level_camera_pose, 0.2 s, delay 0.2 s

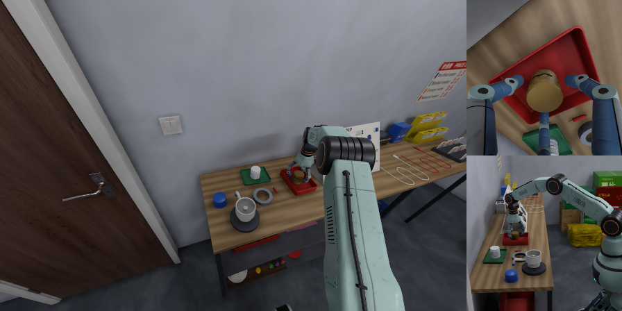R 364 621 613, 0 100 -1, -69 -1 -73, 74, tips 0 -45 147, 39 22 146, -39 22 146. Base. Camera 677, 0 62 78, 100 0 0
R591655403500600499431499427074t500500500i500500500m500500500 B500500500

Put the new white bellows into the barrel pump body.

R586641404500600499431499427078t500498500i502501500m498501500
